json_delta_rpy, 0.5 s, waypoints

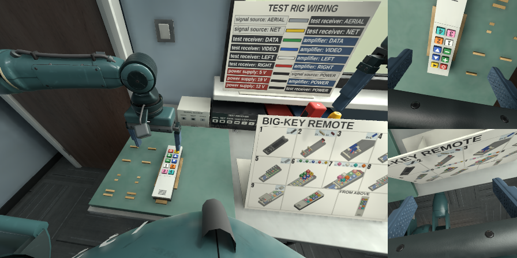R 379 -307 346, 1 1 -100, 0 -100 -1, 110. L 371 147 181, 0 1 -100, 1 100 1, 110. Base. Camera 111 10 498, 72 9 -68, 12 -99 0

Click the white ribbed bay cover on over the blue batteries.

{"right": {"position": {"x": 0.0, "y": 0.0, "z": 0.2}}, "left": {"position": {"x": 1.9, "y": 1.2, "z": 4.0}, "rotation": {"roll": 0.1, "pitch": 0.1, "yaw": 0.0}}}
